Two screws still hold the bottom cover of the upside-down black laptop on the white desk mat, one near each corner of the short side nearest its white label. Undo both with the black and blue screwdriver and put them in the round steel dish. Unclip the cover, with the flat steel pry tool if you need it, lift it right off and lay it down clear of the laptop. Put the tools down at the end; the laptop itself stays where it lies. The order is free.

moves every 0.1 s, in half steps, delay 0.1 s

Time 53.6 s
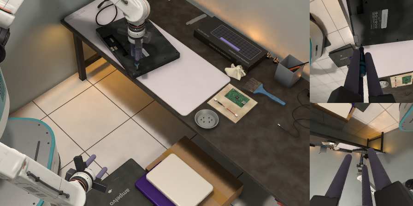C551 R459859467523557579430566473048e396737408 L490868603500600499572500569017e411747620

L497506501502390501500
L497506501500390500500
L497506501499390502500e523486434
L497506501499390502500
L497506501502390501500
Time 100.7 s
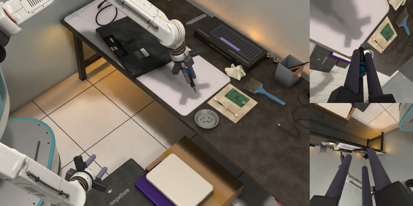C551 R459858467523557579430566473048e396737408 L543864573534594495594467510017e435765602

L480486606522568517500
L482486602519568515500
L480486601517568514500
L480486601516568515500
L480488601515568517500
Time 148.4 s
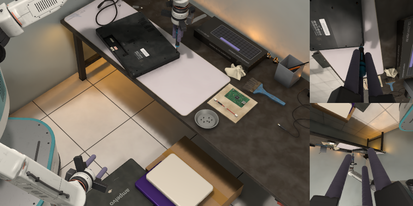C551 R459859467523557579430566473048e396737408 L533868631500600500571500571017e439781612

L497508501500412500500
L497508501500410500500
L499508502500410500500
L497508501500412500500e508506488
L497508501500412500500e508506488
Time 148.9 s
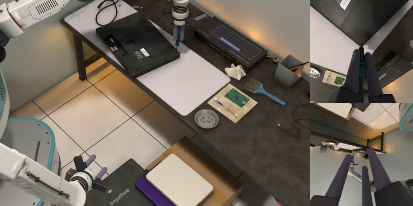C551 R459859467523557579430566473048e396737408 L533868631500600500487500599017e440780608

L497508501500410500500e510506485
L497508501500412500500
L497508501500412500500
L497508501500412500500
L497508501500410500500e515508469
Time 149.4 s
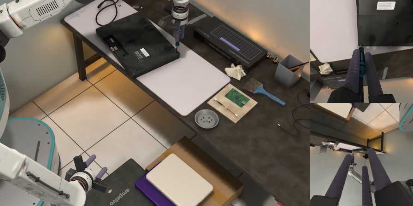C551 R459859467523557579430566473048e396737408 L533868631500600500418500557017e441779605

L497508501500408500500e520510454
L497508501502406501500e524514444
L497508501502404501500e525520442
L497508501502404501500e523526446
L499506502502422501500e518528457
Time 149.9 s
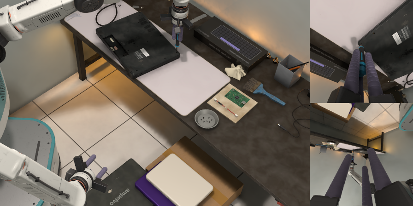C551 R459859467523557579430566473048e396737408 L533868631500600499404500473017e446780592

L500502500502460501500
L498500499502506501500
L497500501500552500500e493496526
L496500502500584500500e486488548
L498500503500594500500e483492553
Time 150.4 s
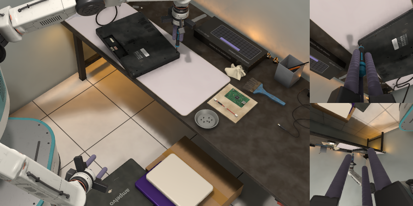C551 R459858467523557579430566473048e396737408 L533868631500600500400500492017e445780594

L499500502500594500500e484500551
L500498500498592499500
L499498502498588499500
L497502501500586500500
L497502501500588500500
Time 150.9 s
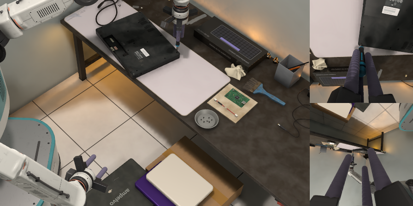C551 R459858467523557579430566473048e396737408 L533868631500600500429500571017e442779603

L497502501500588500500
L497502501500586500500
L497502501500586500500e496512517
L497502501500588500500
L499502502500588500500
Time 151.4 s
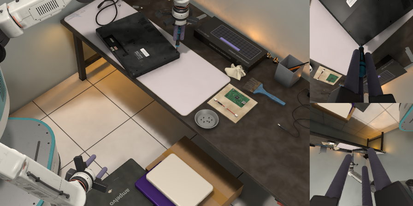C551 R459859467523557579430566473048e396737408 L533868631500600500505500600017e440779607

L500502500500586500500
L498500499500586500500
L497500501498586499500
L497500501498588499500
L497502501500588500500
